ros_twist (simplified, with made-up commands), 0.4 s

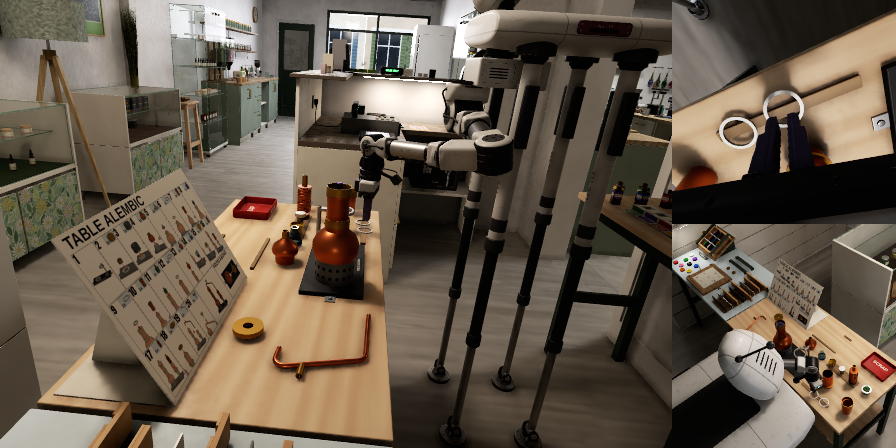R 522 141 59, 1 0 -100, 19 98 1, 10. Base. Camera 566 1442 511, 4 -94 -35, -100 -6 6

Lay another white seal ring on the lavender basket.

twist: {linear: {x: 0.005, y: -0.003, z: -0.070}, angular: {x: 0.00, y: 0.00, z: 0.00}}
gripper: {position: 0.010}
cmd_vel: {linear: {x: 0.000, y: 0.000}, angular: {z: 0.000}}
